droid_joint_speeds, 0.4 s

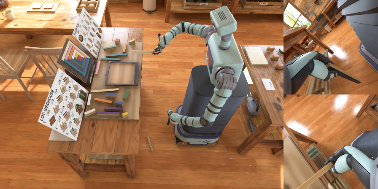R joints 47 62 -40 120 94 -126 -84, 499 -298 895, 81 -14 -57, -58 -23 -78, 0, tips -1 39 101, 18 40 105, 3 48 106. L joints 17 27 -48 66 98 -36 -76, 331 117 510, 3 -13 -99, -25 96 -13, 5, tips 13 -30 105, 19 -48 106, 4 -46 105. Torso joints 219. Base. Camera 548 1028 2048, 2 -60 -80, -100 -3 -1

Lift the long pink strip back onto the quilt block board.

[0.05, -0.35, 0.01, -0.65, -0.50, 0.32, -0.59, 1.00, 0.000, 0.000, 0.000, 0.000, 0.000, 0.000, 0.000, 0.000, 0.000, 0.00, 0.00, 0.00, 0.01, 0.00, 0.00, 0.00, 1.00, -0.003, 0.000, 0.000, 0.000, 0.000, 0.000, 0.000, -0.002, 0.002, 0.000, 0.000, 0.000, 0.000]
